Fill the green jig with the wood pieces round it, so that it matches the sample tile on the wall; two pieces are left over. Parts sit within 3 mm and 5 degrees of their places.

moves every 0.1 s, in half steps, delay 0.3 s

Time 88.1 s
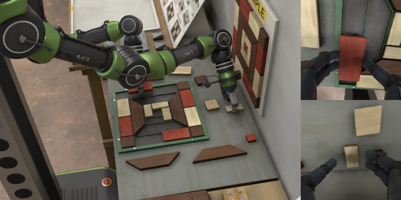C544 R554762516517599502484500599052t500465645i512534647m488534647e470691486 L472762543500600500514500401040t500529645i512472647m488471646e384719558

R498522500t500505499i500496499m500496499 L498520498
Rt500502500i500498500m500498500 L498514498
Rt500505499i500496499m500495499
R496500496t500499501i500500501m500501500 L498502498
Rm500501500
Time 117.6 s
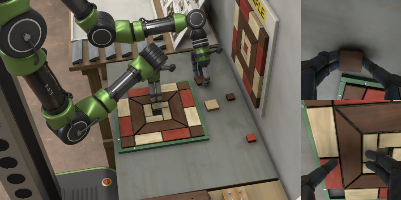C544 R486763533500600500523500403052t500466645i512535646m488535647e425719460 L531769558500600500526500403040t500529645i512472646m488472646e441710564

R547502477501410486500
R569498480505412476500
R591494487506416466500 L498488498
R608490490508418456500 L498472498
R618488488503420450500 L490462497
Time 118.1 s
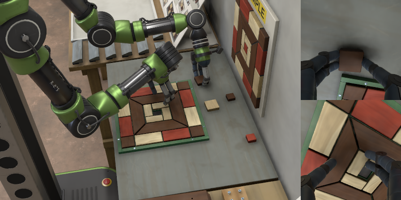C544 R495763529510599504576495435053t500464646i512534646m488535647e434717465 L531769558500600500526500403040t500529645i512472646m488472646e441710564

R621488478495420448500 L478460495
R622488463485422451500 L451464491500502500500
R617488450476422455500 L425466484500504500500
R613490436468422462500 L391476476500506500500
R604494424460422468500 L362482469500506500500
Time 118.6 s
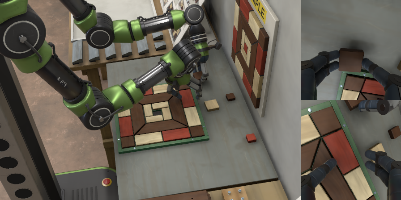C544 R519761526535592518593467485053t500464646i512534647m488535647e442714468 L529763557500600500526500403040t500529645i512472646m488472646e439710564

R594496415453422476500 L342492464500508502500
R581498408449422485500 L332496461500508502500
R563502403448422497500 L330500461500508502500
R547506399446424509500 L328500463498508502500
R533508404449424519500 L334506463498508502500
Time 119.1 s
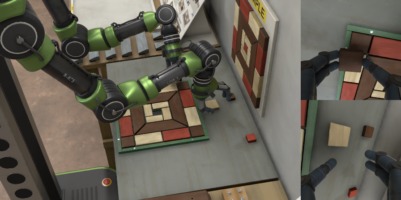C544 R546760508545587519568453557053t500464646i512534647m488535647e455708470 L498759550501600500520500402040t500529645i512472646m488472646e409720560

R529508408451422525500 L340512465500508502500
R538508420459422522500 L364516471500506502500
R558506433467420514500 L397514477
R568502452476430505500 L439510487
R563498471484444499500 L472506494500502500500
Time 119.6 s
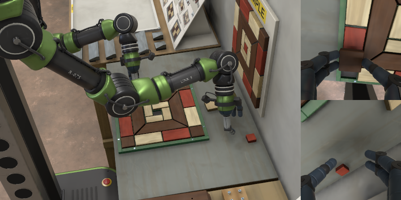C544 R555762487524597507522488597053t500464646i512534647m488535647e464702469 L461760542500600500515500401040t500529645i512472646m488472646e373717558

R541496484492466496500
R522496493496484496500
hold
hold
hold
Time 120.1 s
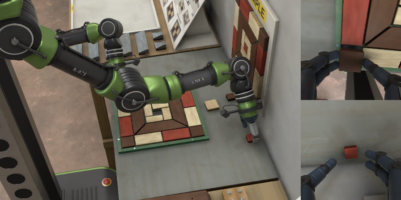C544 R566762480520598503484500599053t500464646i512534647m488535647e471698468 L454762541500600500513500401040t500529645i512472646m488472646e365714559

R498502502t500501500i500499500m500499500
R494516504t500505500i500495500m500495500 L500504500
R492530504500498500500 L500508500
R492536504t500505500i500495500m500495500 L498512500
R496534502t500503499i500498499 L498514500
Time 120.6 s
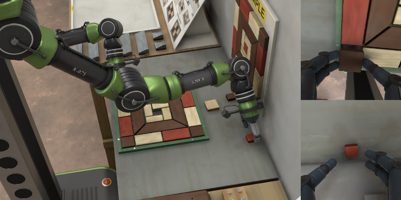C544 R566763480520598503484500599051t500465646i512533647m488534647e471698469 L454762541500600500513500401040t500529645i512472646m488472646e365715559

R498522500t500507498i500495499m500495499 L498514500
Rt500502500i500499500m500498500 L498510500
Rt500505499i500496500m500496499
Rt500498501i500500501m500501500 L498502500
Rm500501500
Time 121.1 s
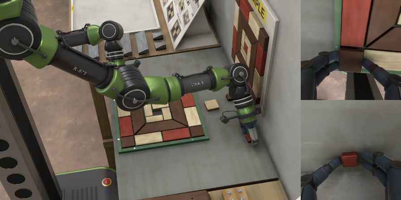C544 R566769481520598503483500599038t500473644i512528646m488527646e471697469 L454765541500600500513500401040t500529645i512472646m488472646e365714559

hold
hold
Rt500504500i500497501m500496500 Lt500493499i500507499m500506499
Rt500505500i500496501 Lt500498500i500502500m500502500
Rm500495500 Lt500501500i500499500m500499500
Rt500505500i500495500m500496500 Lt500502500i500498500m500498500
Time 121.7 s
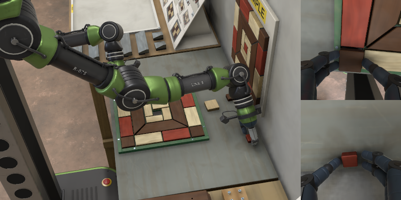C544 R566769481520598503483500599039t500471645i512528646m488528646e471697469 L454765541500600500513500401040t500529645i512472646m488472646e365714559

Rt500505500i500494500m500496500 Lt500503500i500497500m500497500
Rt500505500m500496500 Lt500504500i500496500m500496500
Rt500505500i500494500m500495500 Lt500505500i500496500m500496500
Rt500499500i500495500m500501500 Lt500505500
Ri500494500m500501500 Lt500503500
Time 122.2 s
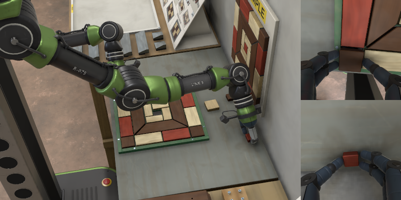C544 R566769481520598504483500599029t500478645i512526647m488522646e471697469 L454765541500600500513500401044t500531645i512469647m488469647e365714559

Rt500504499i500498499m500497499 Lt500501500
Rt500509497i500496498m500494498
Rt500513496i500494498m500491498
R498500496t500511496i500492498
R496486498m500491498 L498492498
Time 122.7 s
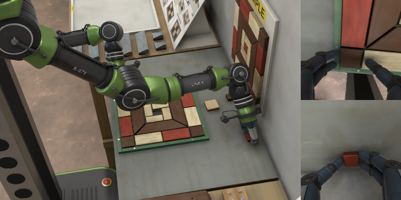C544 R566769481520598504483500599026t500479646i512523647m488522647e471697469 L454765541500600500513500401053t500536645i512466647m488466646e365714559

R496470498t500509497 L500484500500498500500
R490458503500496500500m500490497 L507474510500494500500
R478460507500488500500 L517466523500490500500
R459470516498478502500 L535456546500482500500
R439478525498466502500 L552446565500474500500
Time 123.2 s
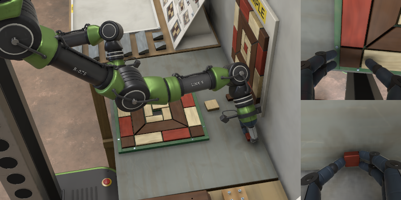C544 R566766481520598503483500599024t500482645i512523646m488522647e470699469 L454764541500600500514500401053t500536645i512466647m488466646e365715559

R414486537496452504500 L569438586500466500500
R394492546496440506500 L577436596500460500500
R375494553496430506500 L580440602502460500500
R363494557498424504500 L573446596502462500500
R353494562500418504500 L560458577502470500500
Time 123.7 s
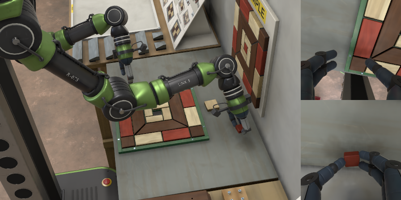C544 R553760486517598506459501591024t500482645i512523646m488522647e453709466 L465753554500600499532499405053t500536645i512466647m488466646e379718554

R349498564502414504500 L543470554502478500500
R345502564504412502500 L522484529502488500500
R345506564506414502500 L509492512
R351508562508416500500
R363508557508422500500
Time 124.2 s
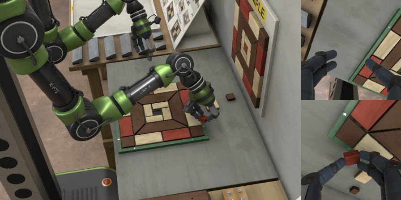C544 R521760500508599513414500550021t500482645i512523646m488519646e426719457 L479743573500600499554500416053t500536645i512466647m488466646e396720558

R390510546508438500500
R422510534508456500500
R457508518506476502500
R480504507
hold
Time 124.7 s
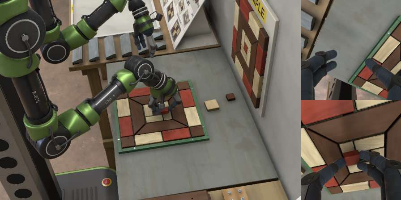C544 R491761513499598519400500494021t500482645i512523646m488519646e408720445 L480742573500600500555500417053t500536645i512466647m488466646e396720558

hold
hold
R497500520482498497500
R494500538466498496500
R496502538468498496500
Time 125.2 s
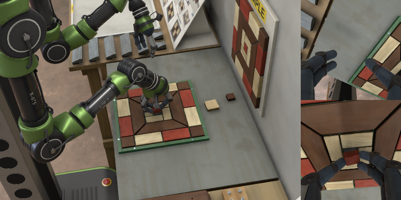C544 R487762515497598521401500487021t500482645i512523646m488519646e407720444 L480742573500600500555500417053t500536645i512466647m488466646e396720558

R497506520
R498510504t500507498i500491498m500494498
R496512498
R498514496
R498516496
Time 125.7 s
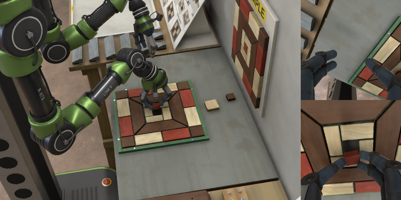C544 R487763520499600504401500486021t500482645i512523646m488519646e414720451 L480742574500600500555500417053t500536645i512466647m488466646e396720558

R498516498
hold
hold
Ri500494498m500495500
hold
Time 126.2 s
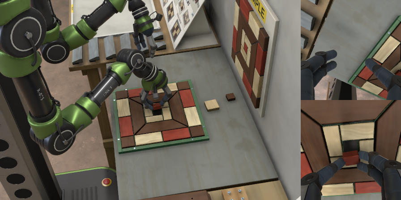C544 R487764520499600504401500486022t500481645i512521646m488518645e414720451 L480742573500600500555500417053t500536645i512466647m488466646e396720558

R496512496
R496504496
R496496494502500500500
R499492488512502503500
R501492480524504507500
R503492474534506508500
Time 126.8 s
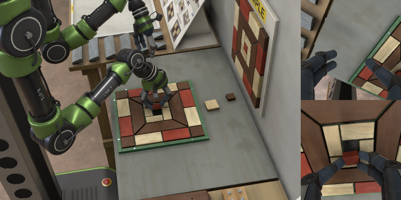C544 R487763520499600504401499486022t500481645i512521646m488518645e414720451 L480742573500600500555500417053t500536645i512466647m488466646e396720558

R503496474534506508500 L496498498
R501498482524504505500
hold
hold
hold
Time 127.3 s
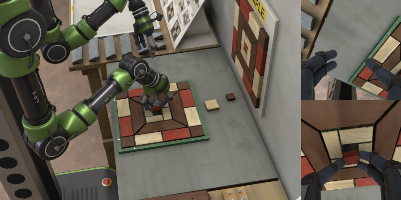C544 R488762516494597524401496489022t500482645i512522646m488519646e408720445 L480742573500600500555500417053t500536645i512466647m488466646e396720558

hold
hold
R502502494512504507500
R504506492523508513500
R502510492523508513500
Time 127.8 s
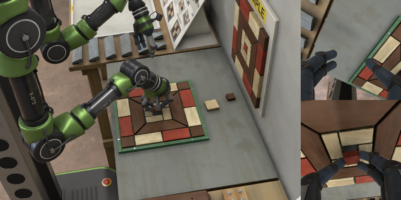C544 R488762516494596527401496489022t500482645i512522646m488519646e407720445 L480742573500600500555500417053t500536645i512466647m488466646e396720558

R500512496
R498510500
R498508500
hold
hold
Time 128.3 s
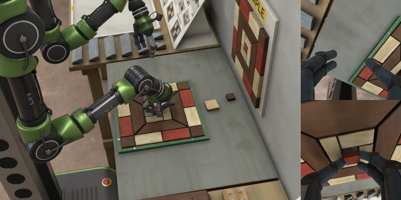C544 R488764515488592538401491492022t500482645i512522646m488519646e406720445 L480742573500600500555500417053t500536645i512466647m488466646e396720558

Rt500506498i500494498m500495498
Rt500502500i500498500m500498500
Rt500499500i500501500m500501500
Rt500498500i500502500m500502500
Rt500496500i500504500m500504500
Rt500495500i500505500m500505500
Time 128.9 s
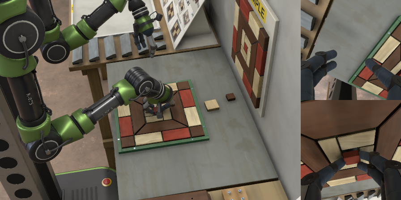C544 R488765515488592538401491492022t500481645i512522646m488519646e406720445 L479742573500600500555500417053t500536645i512466647m488466646e396720558

Rt500484500i500514500m500513500
Rt500473500i500524500m500520501
Rt500469499i500520500m500518500
Rt500473498i500509500
Rt500480498i500500499m500506500
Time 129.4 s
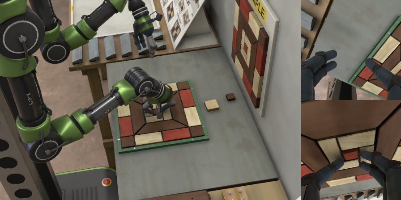C544 R488765515489592538401491492038t500474645i512531646m488527646e406720444 L479742573500600500555500417053t500536645i512466647m488466646e396720558

Rt500492500i500497500
R502500500
R504494500t500495501
R504488498
R505478486496502500500t500496501
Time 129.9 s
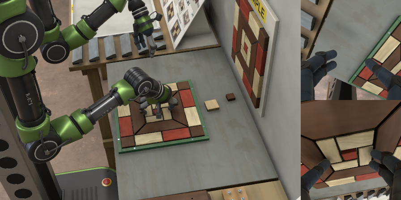C544 R488765515489592538401491492074t500452644i512544646m488543647e405720444 L479742573500600500555500417053t500536645i512466647m488466646e396720558

R504472468492504500500t500502500
R505462436486510499500t500507500
R507454407482514499500t500507500
R512448381476516497500
R515444367472518498500
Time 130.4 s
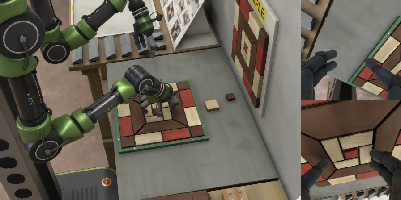C544 R489762513489592537401491494077t500448645i512543646m488543647e405720445 L480742573500600500555500417053t500536645i512466647m488466646e396720558

R514446357470520498500t500501500
R514450355468522496500
R514456357470522496500
R513462367472520494500
R510470393476516495500
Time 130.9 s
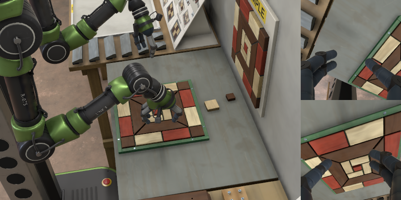C544 R492749483495598519401493510071t500455645i512543646m488543647e400719445 L480742573500600500555500417053t500536645i512466647m488466646e396720558

R506480422482512497500
R504488456
hold
hold
hold
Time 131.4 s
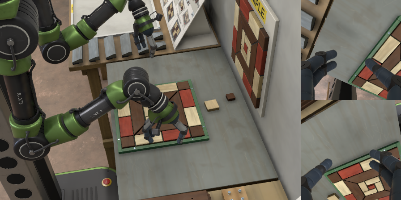C544 R495743458500600502403499524071t500455645i512543646m488543647e399719447 L479742573500600500555500417053t500536645i512466647m488466646e396720558

hold
L501502484500502500500
L504508466500506500500
L506516432500514500500
L511524401500522500500
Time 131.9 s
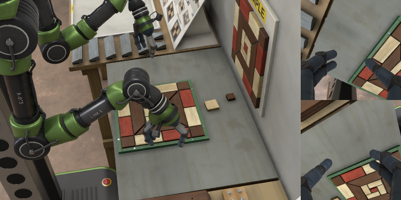C544 R495742457500600501403500524071t500455645i512543646m488543647e400719447 L480742573500600500555500416053t500536645i512466647m488466646e396720558

L513534375500528500500
L517540363498532500500
L516546359498534498500
L518548359498532498500
L517550363498532498500
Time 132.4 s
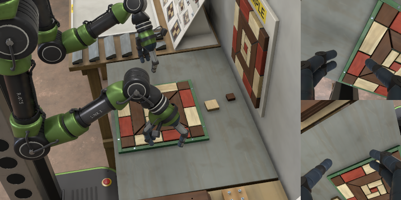C544 R495742457500600501403500524071t500455645i512543646m488543647e400719447 L483749551499600501540501408053t500536645i512466647m488466646e395720558

L515548373498528500500
L511540397498524500500
L508532427498516498500
L504526460496510498500
L501526484
